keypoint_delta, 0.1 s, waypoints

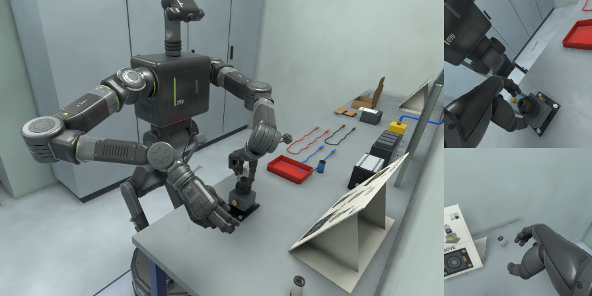R 47 466 539, 70 69 19, 25 1 -97, 48, tips 15 15 124, 24 78 125, 6 78 125, -10 40 66, -22 39 60. L 107 515 800, 1 100 0, 45 0 -89, 55, tips 15 -12 124, 24 -81 126, 6 -82 125, -10 -41 66, -21 -39 60. Base. Camera 1516, 3 46 89, 100 -6 0

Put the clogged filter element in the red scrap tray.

R500500500500500500500500500t500500500i500499500m500500500r500499500l501500500 L501500499490501525509501477t500488500i500512500m500512500r500500500l500500500 B500500500
